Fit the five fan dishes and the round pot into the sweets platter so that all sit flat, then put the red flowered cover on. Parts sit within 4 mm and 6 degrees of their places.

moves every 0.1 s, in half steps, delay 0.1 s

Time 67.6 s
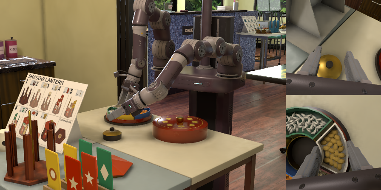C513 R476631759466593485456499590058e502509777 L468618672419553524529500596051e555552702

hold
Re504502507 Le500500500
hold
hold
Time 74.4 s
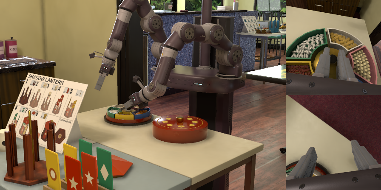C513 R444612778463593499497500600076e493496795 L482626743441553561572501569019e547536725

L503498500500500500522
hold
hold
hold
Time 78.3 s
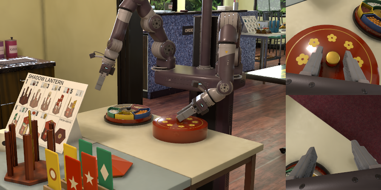C513 R444612778463593499497500600076e493496795 L539623686420559509512500599046e592524702

L501498502500500500474
hold
L501500502
hold
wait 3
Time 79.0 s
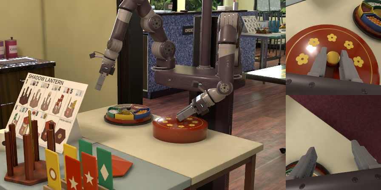C513 R444612778463593499497500600076e493496795 L539623686420559509512500599030e592524702

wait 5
L500498503
hold
hold
hold
L501486502
L500470503
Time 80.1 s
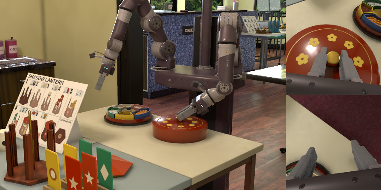C513 R444612778463593499497500600076e493496795 L539623687420559509512500599030e592524702

L495444507500502500500
L486424515500504500500
L468420533500512500500
L448428553500520503500
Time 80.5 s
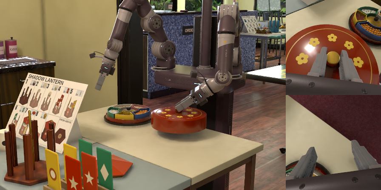C513 R444612778463593499497500600076e493496795 L537611689420560511513500599030e592516707

L433448569500524503500
L425468575501526502500
L422484581501528502500
L422494581501530502500
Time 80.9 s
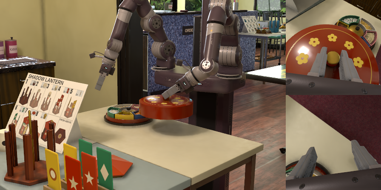C513 R444612778463593499497500600076e493496795 L520602705424559526533500595030e582508718

L423500582500530503500
L422502581498530501500
L422500581500528500500
L425500581501528502500
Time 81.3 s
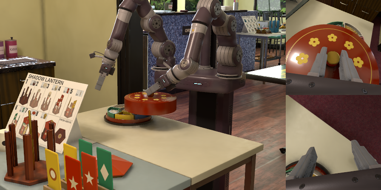C513 R444612778463593499497500600076e493496795 L506603719430560540550500587030e573510722

L425500581501528502500
L425502578500528503500
L432510572500526503500
L443518563501522502500
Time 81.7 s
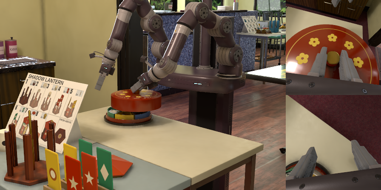C513 R444612778463593499497500600076e493496795 L490604736440559553566500575030e561514728

L463522540500514500500
L483520520
L495512507500502503500
hold
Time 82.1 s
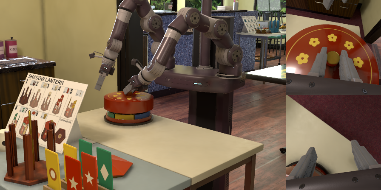C513 R444612778463593499497500600076e493496795 L483608743444559558572500569030e553520730

hold
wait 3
L504498499
hold
hold
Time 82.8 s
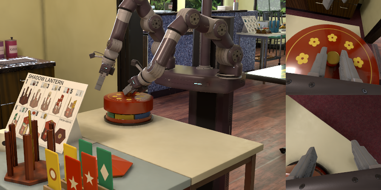C513 R444612778463593499497500600076e493496795 L483608743444559558573500569030e552521730

hold
L501498502502500499500
L503500503
L503504503500500497500
L504506502
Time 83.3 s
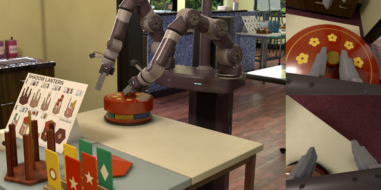C513 R444612778463593499497500600076e493496795 L483609743445559559573499569030e552521730

L503508500
L503508500
L503508500
L503508500
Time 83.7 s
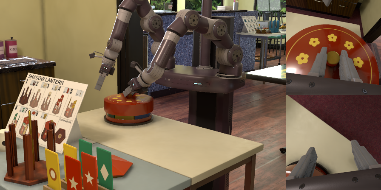C513 R444612778463593499497500600076e493496795 L483611743446560559573499569030e551522730

L503508500
L503508500
L504508502
L504508502
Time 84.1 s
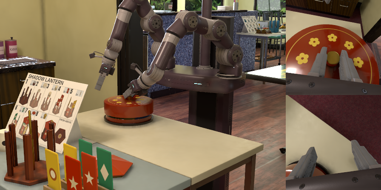C513 R444612778463593499497500600076e493496795 L483613743446560559573499569030e551524729

L503508500
L502508499
L503508500
L503508500
